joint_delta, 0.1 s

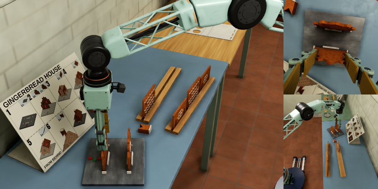R joints -37 67 41 0 72 -166, 890 646 133, 0 0 -100, -40 92 0, 81. Torso joints 155. Base. Camera 367 1457 993, 34 -74 -58, -91 -41 -1

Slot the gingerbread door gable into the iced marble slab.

R500501502500496500498 B500500500
